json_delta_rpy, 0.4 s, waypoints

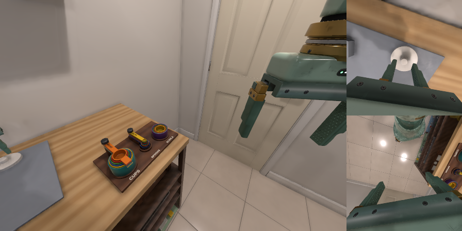R 383 -150 278, 0 0 -100, 0 100 0, 110. L 377 700 58, 0 0 -100, 90 -44 0, 40. Base. Camera 206 14 414, 82 13 -55, 15 -99 0

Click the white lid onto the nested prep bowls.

{"right": {"position": {"x": 0.1, "y": 0.2, "z": -0.1}}, "left": {"position": {"x": -0.2, "y": 1.4, "z": -27.1}, "rotation": {"roll": -0.4, "pitch": -0.1, "yaw": 0.1}}, "base": {"forward": 0.0, "left": -0.1, "turn_left": 0.0}}
